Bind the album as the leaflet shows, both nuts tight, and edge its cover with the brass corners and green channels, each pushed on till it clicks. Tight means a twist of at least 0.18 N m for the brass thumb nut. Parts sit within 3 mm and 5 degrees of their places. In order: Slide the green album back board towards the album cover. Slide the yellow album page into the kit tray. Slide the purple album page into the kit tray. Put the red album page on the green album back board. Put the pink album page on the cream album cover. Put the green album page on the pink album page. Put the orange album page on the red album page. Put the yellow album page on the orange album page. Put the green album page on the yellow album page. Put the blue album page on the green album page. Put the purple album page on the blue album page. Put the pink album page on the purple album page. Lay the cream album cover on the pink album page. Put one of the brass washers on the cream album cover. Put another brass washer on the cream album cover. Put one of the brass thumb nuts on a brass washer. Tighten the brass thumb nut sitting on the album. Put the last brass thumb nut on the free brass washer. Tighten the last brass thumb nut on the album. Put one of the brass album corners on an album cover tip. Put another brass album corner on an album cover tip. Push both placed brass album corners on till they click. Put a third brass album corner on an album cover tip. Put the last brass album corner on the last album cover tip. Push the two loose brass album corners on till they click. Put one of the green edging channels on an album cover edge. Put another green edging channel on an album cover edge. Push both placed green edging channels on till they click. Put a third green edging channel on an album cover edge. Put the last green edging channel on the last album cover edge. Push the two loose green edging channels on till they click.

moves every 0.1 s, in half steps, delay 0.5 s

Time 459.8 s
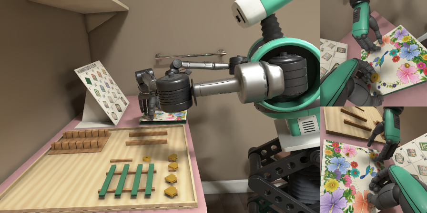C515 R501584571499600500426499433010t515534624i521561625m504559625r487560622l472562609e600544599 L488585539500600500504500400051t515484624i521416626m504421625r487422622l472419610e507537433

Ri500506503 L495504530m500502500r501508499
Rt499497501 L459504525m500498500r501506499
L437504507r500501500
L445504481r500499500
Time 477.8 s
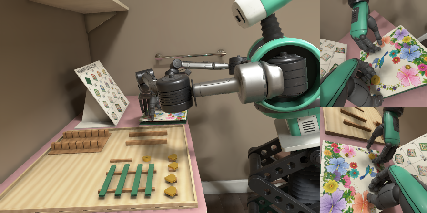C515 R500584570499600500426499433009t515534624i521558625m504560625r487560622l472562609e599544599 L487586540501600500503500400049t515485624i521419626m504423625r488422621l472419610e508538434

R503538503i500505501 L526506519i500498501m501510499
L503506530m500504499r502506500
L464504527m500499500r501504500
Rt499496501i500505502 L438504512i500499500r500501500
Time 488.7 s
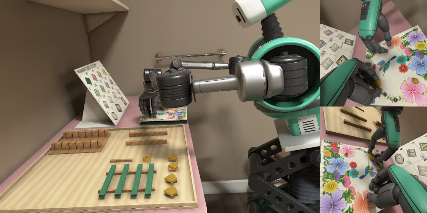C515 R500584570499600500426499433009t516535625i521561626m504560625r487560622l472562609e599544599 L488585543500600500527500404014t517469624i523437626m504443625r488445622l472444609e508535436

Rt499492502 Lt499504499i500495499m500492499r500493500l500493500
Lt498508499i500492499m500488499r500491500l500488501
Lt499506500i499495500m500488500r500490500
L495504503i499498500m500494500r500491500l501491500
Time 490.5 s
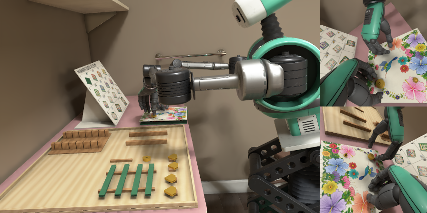C515 R500584570498600499426498433010t515534625i521559626m504560625r487560622l472562609e599544599 L488578540500600500526500403037t515479624i521427625m504427625r488426622l473424609e506531430

Rt498492501 L487500393499512497500e528506410
L487500393499512497500e533504414
L489506394499510497500e538504418
L489508396499510497500
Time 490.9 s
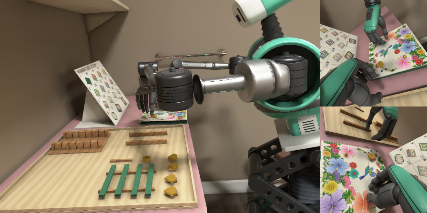C515 R500584570499600500426499433010t515535625i521559626m504560625r487560622l472562609e599544599 L485576518500600500518500402037t515479624i521427625m504427625r488426622l473424609e508532408

L487510395498512499500
L489516394498512499500
Ri500507502 L489520394499510497500
L487522395499510497500
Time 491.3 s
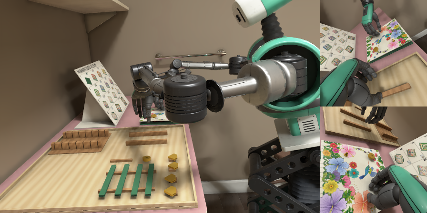C515 R500584570499600500426499433010t515535624i521560625m504560625r487560622l472562609e599544599 L484575497500600501511501401037t515479624i521427625m504427625r488426622l473424609e513533394

L486526397498512499500
L488526404498510499500
L491518441
L495508482499502497500
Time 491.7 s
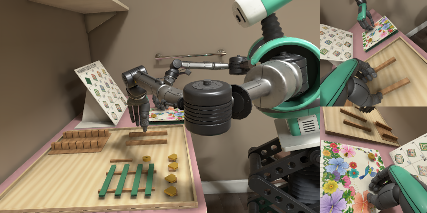C515 R500584570499600500426499433010t515534624i521560625m504560625r487560622l472562609e599544599 L482577471500600501503501400037t515479624i521427625m504427625r488426622l473424609e525534374

Ri501507502
L496502505
L495502503498500499500
hold
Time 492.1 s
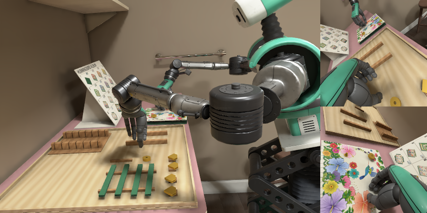C515 R500584570499600500426499433010t515534624i521560625m504560625r487560622l472562609e599544599 L479581450500600501496501400037t515479624i521427625m504427625r488426622l473424609e534534366

L504506495
Ri501506502 L518516476
L522526469
L515530478
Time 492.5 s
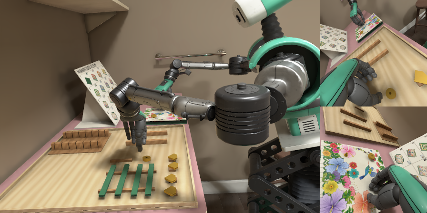C515 R500584570499600500426499433010t515534624i521560625m504560625r487560622l472562609e599544599 L479582449500600500495500400037t515479624i521427625m504427625r488426622l473424609e534534366

Rt498493502 L507528490
L501522498
L497516501
Ri500506502
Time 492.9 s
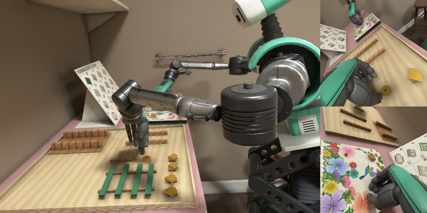C515 R500584570499600500426499433010t515534624i521560625m504560625r487560622l472562609e599544599 L482584445500600500495500400037t515479624i521427625m504427625r488426622l473424609e537534364

hold
hold
hold
hold
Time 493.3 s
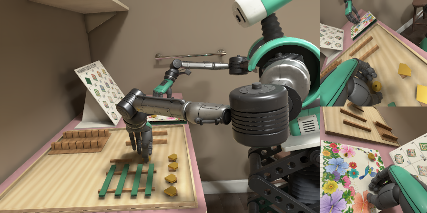C515 R500584570499600500426499433010t515534624i521560626m504560625r487560622l472562609e599544599 L484589442500600500495500400037t515479624i521427625m504427625r488426622l473424609e540534362

L495500503
Rt498493501
L497500503
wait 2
Rt498494501
hold
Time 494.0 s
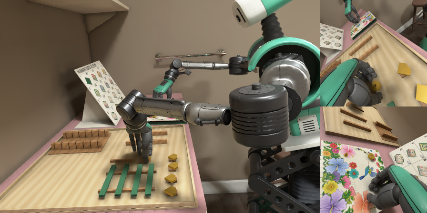C515 R500584570499600500426499433010t515534625i521559626m504560625r487560622l472562609e599544599 L484589442500600500495500400037t515479624i521427625m504427625r488426622l473424609e540534362

hold
Rt498495501 Lt500495500i500504500m500505500r500505500l500505500
hold
Ri501508501 Li500504500m500505500r500505500l500505500
Lt500496500i500504500m500505500r500505500l500505500
Li500504500m500505500r500505500l500505500
Rt498495502 Lt500497500i500504500m500505500r500505500l500505500
Lt500496500i500504500m500505500r500505500l500505500
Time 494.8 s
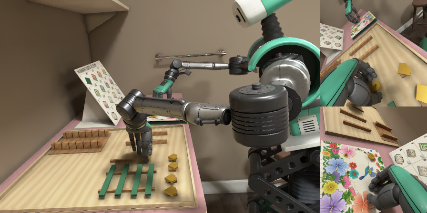C515 R500584570498600500426498433011t515533624i521559626m504560625r487560622l472562609e599544599 L484589442500600500495500400031t515476624i521430625m504431625r488430622l473428609e540534362

Ri501506502 Li500504500m500506500r500505500l500505500
Lt500501500i500505500m500500499r500505500l500505500
Ri500504502 L497504503t500497499i499501500m500502499r500504500l500504500
Lt501488497i499504499m500504498
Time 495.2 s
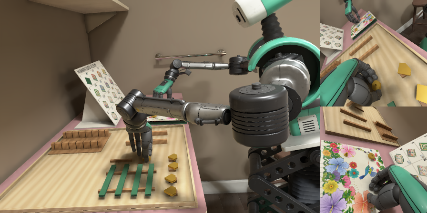C515 R500584570499600500426499433010t515535624i521561625m504560625r487560622l472562609e599544599 L484589442500600500495500400023t515473624i521434625m504436625r488435622l473433609e540534362

Rt498493501i500504502 Lt502480494i499506497m500506498
Lt501485496i500506498m500505498
Li500507498m500506498r500501500l500501500
hold
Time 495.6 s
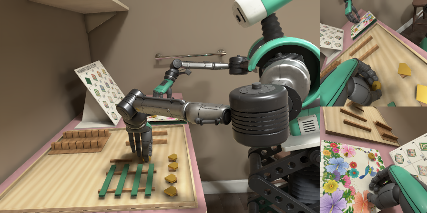C515 R500584570499600500426499433010t515535624i521561625m504560625r487560622l472562609e599544599 L484589442500600500495500400020t515473625i521438626m504438625r488441622l472440609e540534362

Lm501506498
hold
L497494503
L497478503
Rt498496501 L502466521
